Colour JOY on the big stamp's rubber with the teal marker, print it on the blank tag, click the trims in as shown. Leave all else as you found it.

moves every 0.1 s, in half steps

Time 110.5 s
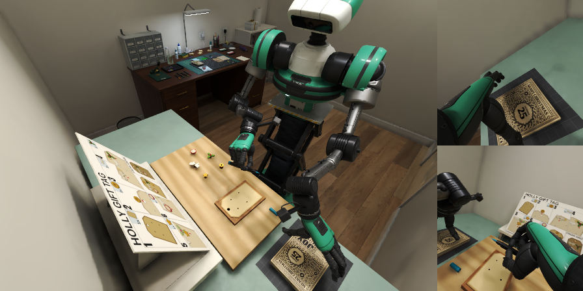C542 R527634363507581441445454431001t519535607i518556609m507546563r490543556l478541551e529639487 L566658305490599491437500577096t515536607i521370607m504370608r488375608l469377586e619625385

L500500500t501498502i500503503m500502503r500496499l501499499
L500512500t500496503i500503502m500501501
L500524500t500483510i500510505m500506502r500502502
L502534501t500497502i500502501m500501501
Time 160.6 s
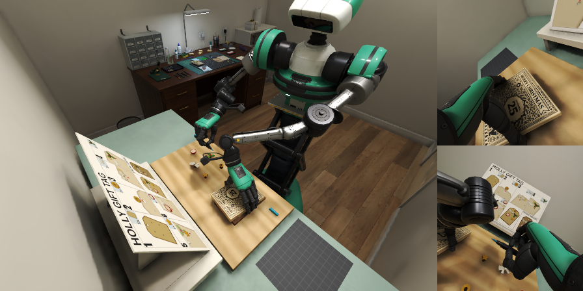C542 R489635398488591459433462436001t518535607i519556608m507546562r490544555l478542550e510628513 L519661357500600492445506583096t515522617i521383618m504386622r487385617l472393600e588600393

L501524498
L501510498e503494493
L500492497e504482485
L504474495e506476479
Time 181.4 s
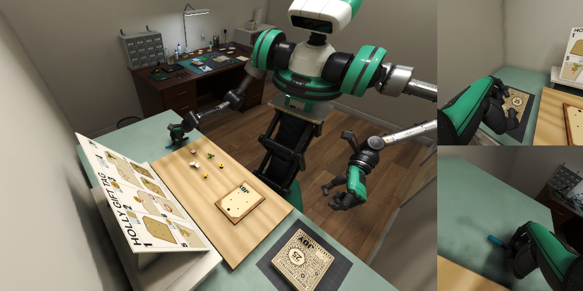C542 R446674445484598487436500576000t519536607i518557609m507546560r489544554l477543549e523638498 L582632333435576490509520598014t517474606i517432608m507457574r490460566l479461560e695575381

R497506500
R500510500
R501510498
R500500500
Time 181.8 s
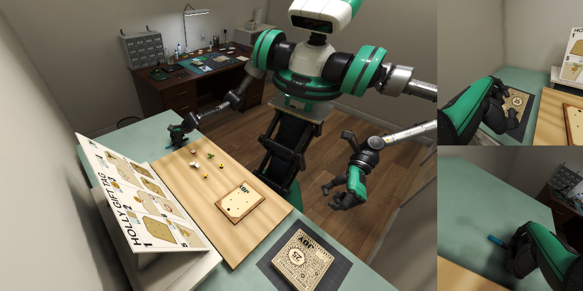C542 R446675445484598487436500576000t519536607i518556608m507545562r490544555l477542550e523638498 L582632333435576490509520598014t517474606i517432608m507457574r490460566l479461560e695575381

Rt501518489i504482488m500500501l501500500
Rt501519488
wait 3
Rt501518489
Rt500509495i502491495
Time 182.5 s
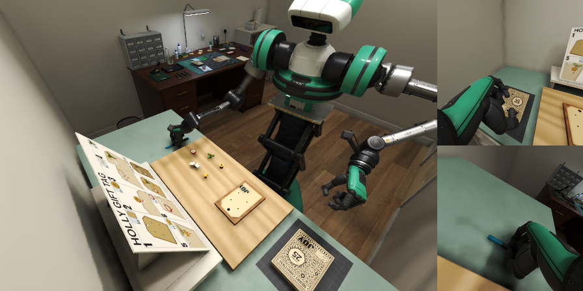C542 R446675445484598487435500576000t519536607i519556608m507545562r490544555l478542550e523638498 L582632333435576490509520598014t517474606i517432608m507457574r490460566l479461560e695575381

Rt500499500i500499500
Ri500501500
Rt500498500i499502500
Rt500498500i499503500
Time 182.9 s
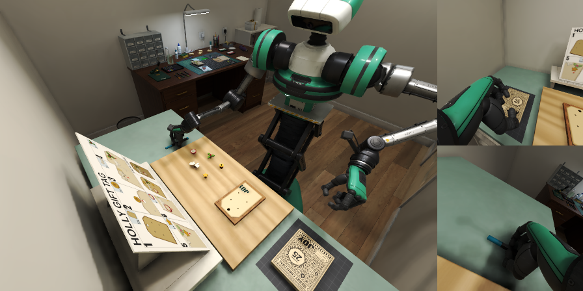C542 R446675445484598487435500576003t519534607i518558608m507545562r490544555l478542550e523638498 L582632333435576490509520598014t517474606i517432608m507457574r490460566l479461560e695575381

Rt500496501i499504500
Rt499491500i499509499m500499505r500499502l501498502
Rt499491499i499510499m500499506r500498506l501497504
Rt499494499m500500506r501496506l500498504
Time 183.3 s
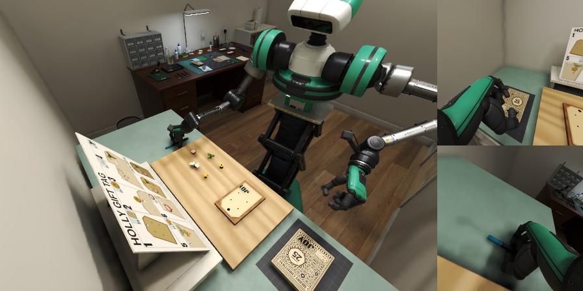C542 R446676445484598487435500576015t518526607i517567608m507544567r490542558l478540552e523638498 L582632333435576490509520598014t517474606i517432608m507457574r490460566l479461560e695575381

Rm500500506r500498506l500499503
Rt499500500m500499505r500500504l501500505
Rm500499504r500501503
R502488501r500500502l501500503
